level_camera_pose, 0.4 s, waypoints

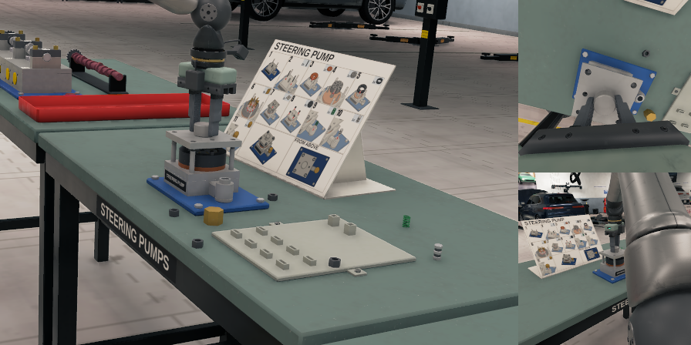R -82 336 1610, 0 100 0, 79 0 -62, 38. Base. Camera 460, 2 25 97, 100 -7 0
R479584653500600500579500438038 B500500500

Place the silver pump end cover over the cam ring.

R479586653500600500579500438028
